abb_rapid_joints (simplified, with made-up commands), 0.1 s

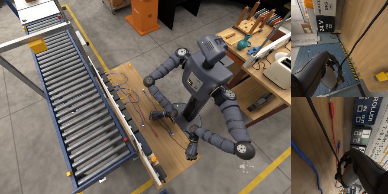R joints 78 -1 -117 98 40 -115 81, 454 -56 39, 7 -76 -64, 100 10 0, 2, tips 18 34 106, 19 58 108, 6 43 65, -10 40 58, -21 40 52. L joints 105 60 -147 133 23 -99 81, 393 416 87, -11 74 -67, -99 -15 0, 2, tips 18 -35 107, 19 -58 108, 6 -45 63, -10 -43 56, -22 -42 51. Torso joints 767. Base. Camera 742 351 1227, -24 -43 -87, -85 52 -2
T_ROB_R: MoveAbsJ [77.7,-0.7,-117.1,97.5,39.7,-115.4,81.4], v10, fine, tool0;
T_ROB_R: g_MoveTo 1.5;
T_ROB_R: Set_thumb [17.7,34.3,105.6];
T_ROB_R: Set_index [18.6,58.2,108.0];
T_ROB_R: Set_middle [6.4,43.5,64.6];
T_ROB_R: Set_ring [-9.5,40.5,58.0];
T_ROB_R: Set_little [-21.4,40.5,52.4];
T_ROB_L: MoveAbsJ [105.1,59.6,-146.8,133.5,22.9,-98.6,81.1], v10, fine, tool0;
T_ROB_L: g_MoveTo 2.0;
T_ROB_L: Set_thumb [18.1,-34.6,106.8];
T_ROB_L: Set_index [18.6,-58.0,108.4];
T_ROB_L: Set_middle [6.5,-45.3,62.8];
T_ROB_L: Set_ring [-10.0,-43.1,55.8];
T_ROB_L: Set_little [-21.9,-42.2,50.9];
Set_torso [767.0];
Set_base [0.0,0.0,0.0];

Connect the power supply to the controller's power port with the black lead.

T_ROB_R: MoveAbsJ [78.9,-0.7,-117.4,98.3,41.1,-115.4,81.9], v50, fine, tool0;
T_ROB_R: g_MoveTo 0.0;
T_ROB_R: Set_thumb [17.7,36.9,104.5];
T_ROB_R: Set_index [18.6,55.2,106.0];
T_ROB_R: Set_middle [6.4,44.4,64.0];
T_ROB_R: Set_ring [-10.6,42.2,57.3];
T_ROB_R: Set_little [-21.1,40.6,52.3];
T_ROB_L: MoveAbsJ [105.1,59.6,-146.8,133.5,22.8,-98.5,81.1], v10, fine, tool0;
T_ROB_L: g_MoveTo 0.0;
T_ROB_L: Set_thumb [18.4,-40.5,104.4];
T_ROB_L: Set_index [19.6,-51.8,105.3];
T_ROB_L: Set_middle [6.5,-45.3,62.7];
T_ROB_L: Set_ring [-10.1,-43.2,55.6];
T_ROB_L: Set_little [-21.5,-42.3,51.0];
Set_base [0.1,0.0,0.0];
